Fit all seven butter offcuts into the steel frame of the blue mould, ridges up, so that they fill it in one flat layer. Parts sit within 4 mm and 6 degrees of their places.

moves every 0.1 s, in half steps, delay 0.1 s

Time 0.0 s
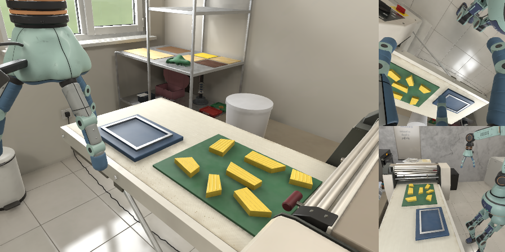C527 R456544336499600500422499563142t500418647i571541647m429541647e371463337

hold
B503499500
B512495500
B525489500
B537484500
B547480500
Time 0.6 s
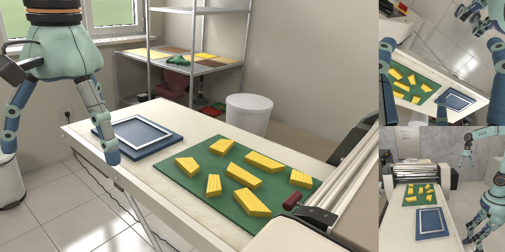C527 R462544339500600500422500563142t500418647i571541647m429541647e376463339

B553477500
B556476500
B557475500
B555476500
B551478500
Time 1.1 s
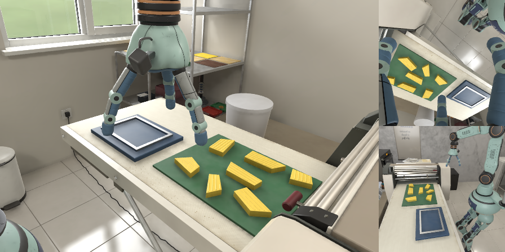C527 R491545354499600500422499563142t500418647i571541647m429541647e403463354

B544481500
B534485500
B523490500
B510496500
hold
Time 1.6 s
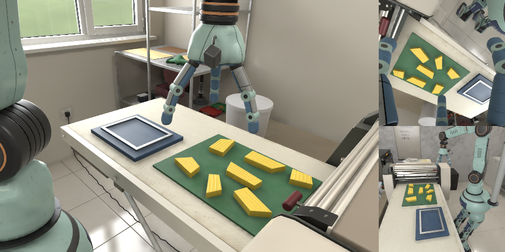C527 R510545364499600500422499563142t500418647i571541647m429541647e424463365

hold
hold
hold
hold
hold
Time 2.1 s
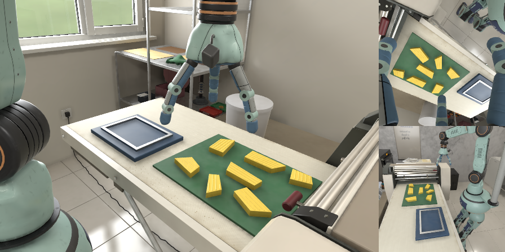C527 R509544364499600500422499563142t500418647i571541647m429541647e424463365

hold
R506504504500502500500t500509500i492495500m508495500
R515510509500506500500t500512500i490494500m510494500
R529518516500512500500t500511500i490495500m510495500
R542526525500518500500t500508499i491495499m509495499
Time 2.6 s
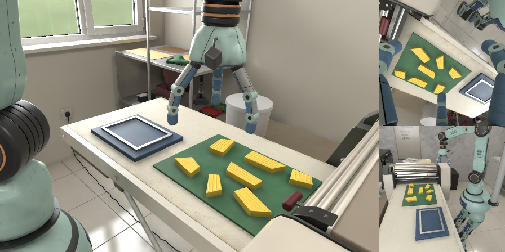C527 R511546365499600500424499565128t500428647i562536647m438536647e426463365

R555542534500526500500t500506500i491495500m509495500
R565556539500532500500t500505500i491494500m509494500
R571570542500534498500t500506500i490494500m510494500
R571580542502534498500t500507500i490494500m510494500
R565594539502534498500t500508500i490495500m510495500
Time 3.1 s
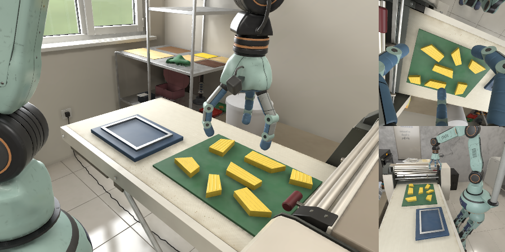C527 R527560375499600500444500583102t500437647i549528647m451528647e444466366

R555602534500536498500t500508500i490494500m510494500
R546608528500534498500t500508500i496498500m504498500
R536610521502532498500t500508500i496497500m504497500
R525606514502528498500t500509500i497498500m503498500
R517600509500522498500t500509500
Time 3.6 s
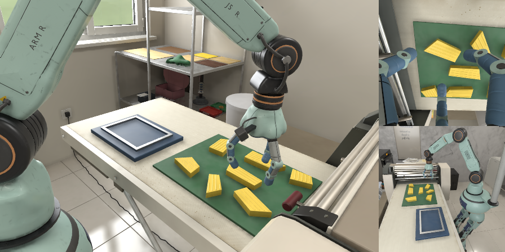C527 R540588382499600500472499596079t500450647i540523647m460523647e467477371

R508582505500514500500t500505499i491495498m509495498
R504566502500510500500t500504500i499499500m501499500
R502542500t500507499i491495498m509495498
R500526500t500501501i503502501m497502501
hold
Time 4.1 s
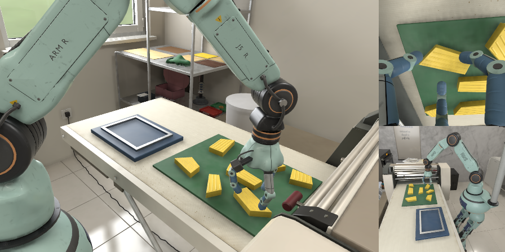C527 R542606384499600500482500598061t500460646i532518646m467518646e478485374

Rt500498500
R500500500t500499500
hold
R500502500
R498508500
R498516500500500498500
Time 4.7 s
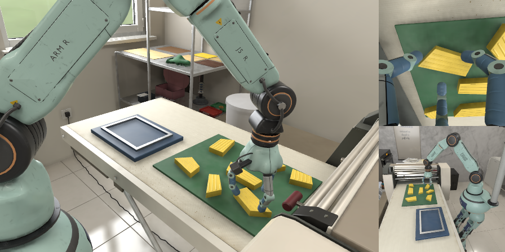C527 R542607384499600500482500598069t500458647i537521647m463521647e479486374

R498522502
R500526502
R500524500
R500516500
hold
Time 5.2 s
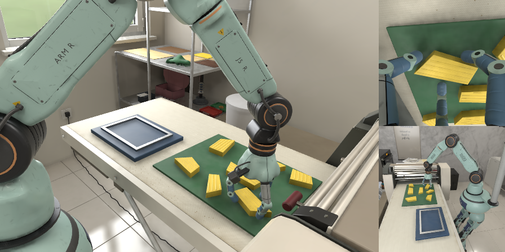C527 R541613384500600500482500598069t500458647i537521647m463521647e481488375

hold
hold
Rt500512500i489494500m511494500
hold
Rt500513500i489494500m511494500
Rt500503499i496498499m504498499
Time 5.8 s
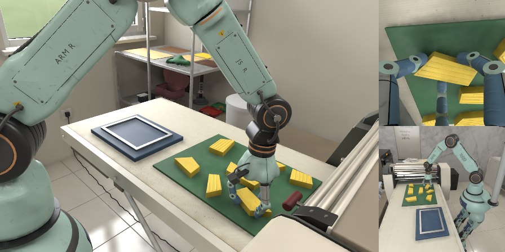C527 R541613384500600500482500598051t500467647i529517647m471517647e482488375

Rt500503498i495497497m506496497
hold
hold
Ri496499499
R500494500
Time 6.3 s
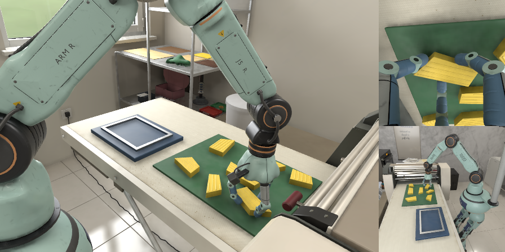C527 R541613384500600500482500598049t500467646i528515646m471516646e482488375

R500484498i496500500m505497499
R498472504
R491460511
R480458526500498500500
R466466543500496500500
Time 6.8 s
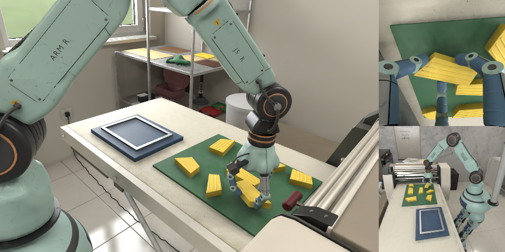C527 R540607385500600500482500598049t500468646i528516646m471517647e478485375

R451478562500494500500
R438490579500492502500
R431498591500492502500
R426500598502492500500
R422498600502490500500
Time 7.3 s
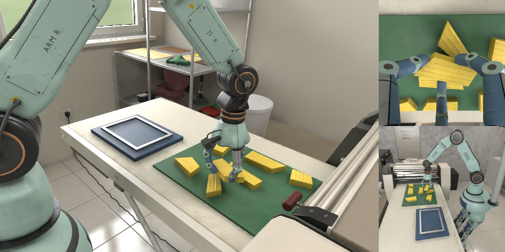C527 R525603405500600500476500597049t500468646i528516646m471517647e468480381

R422500600502490502500
R424500598502490502500
R424500600502490500500
R422500600502492500500
R422500600502492502500
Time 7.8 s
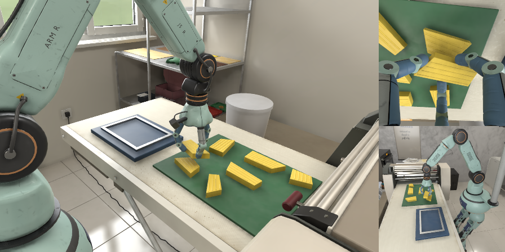C527 R504603431501600500467500594049t500468646i528516646m471517647e458478391

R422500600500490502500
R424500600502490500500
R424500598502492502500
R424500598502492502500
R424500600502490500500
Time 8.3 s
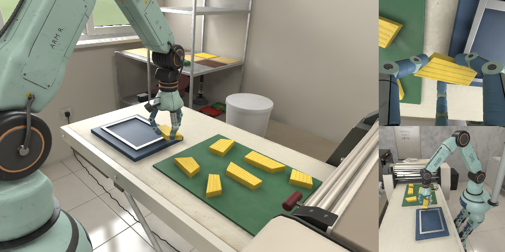C527 R483603458500600500460500591049t500468646i528516646m471517647e451481402

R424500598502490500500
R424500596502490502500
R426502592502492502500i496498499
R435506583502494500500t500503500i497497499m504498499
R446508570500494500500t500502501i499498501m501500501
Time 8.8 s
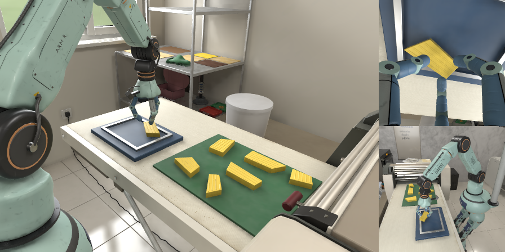C527 R463603484500600500452500588042t500470645i524515646m476514645e444488415

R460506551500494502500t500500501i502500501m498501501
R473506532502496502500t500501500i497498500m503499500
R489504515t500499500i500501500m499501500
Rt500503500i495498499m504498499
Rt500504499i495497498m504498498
